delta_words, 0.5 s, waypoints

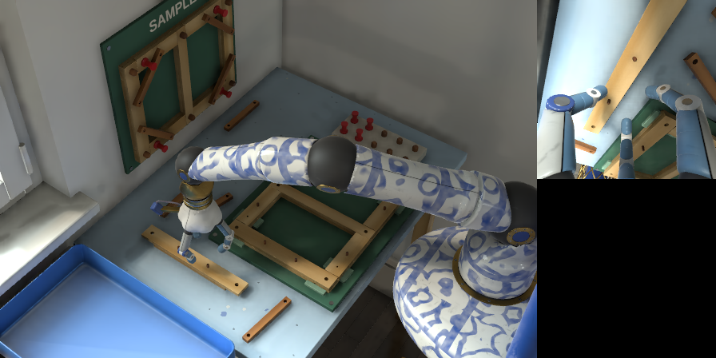R -144 1313 1046, 1 100 0, 59 0 81, 61, tips 0 -39 147, 33 19 147, -33 19 147. Base. Camera 1352, 0 72 69, 100 0 0

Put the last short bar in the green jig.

R left 20 down 9 tipleft 1 open 2t500500500i501501500m499501500 B500500500
